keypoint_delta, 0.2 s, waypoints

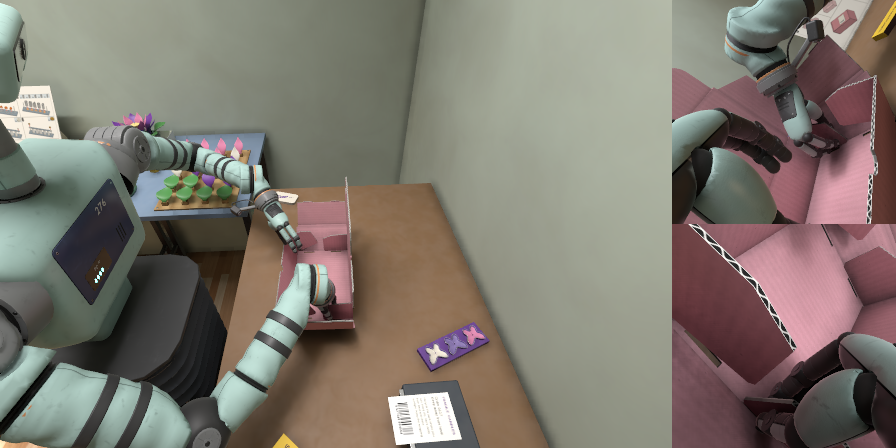R -23 703 429, 23 94 -25, 7 24 97, 0, tips 14 32 104, 17 43 104, 3 44 105. L -129 613 580, 34 91 -25, -53 41 74, 55, tips 12 -5 104, 17 -73 105, 3 -73 105. Base. Camera 725, -1 68 73, 100 1 0

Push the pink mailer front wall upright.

R500505500499501499499501499t506521491i499493497m501497499 L437512501529485474509490507t501491500i500506500m500503500 B500500500
